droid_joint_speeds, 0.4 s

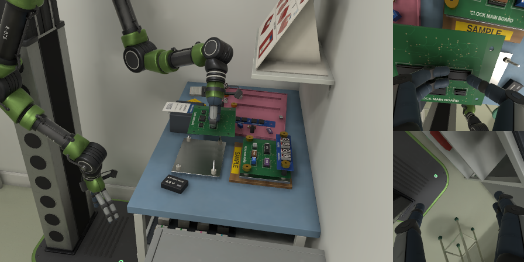R joints 1 -37 91 20 -71 31, 146 -205 602, 26 -13 -96, 70 -65 28, 126, tips 0 -75 146, 12 74 147, -12 74 147. L joints -27 15 96 34 -89 126, 500 -63 901, 0 0 -100, 5 -100 0, 28, tips 0 22 128, 12 -23 131, -12 -23 131. Torso joints 646. Base. Camera 598 -1119 1503, -12 85 -51, 99 15 2

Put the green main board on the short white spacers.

[0.00, 0.00, 0.00, 0.00, 0.00, 0.00, 0.00, 0.000, 0.000, 0.000, 0.000, 0.000, 0.000, 0.000, 0.000, 0.000, -0.13, -0.02, -0.08, -0.03, 0.11, 0.00, 0.90, 0.000, 0.000, 0.000, 0.000, 0.000, 0.000, 0.000, 0.000, 0.000, 0.000, 0.000, 0.000, 0.000]
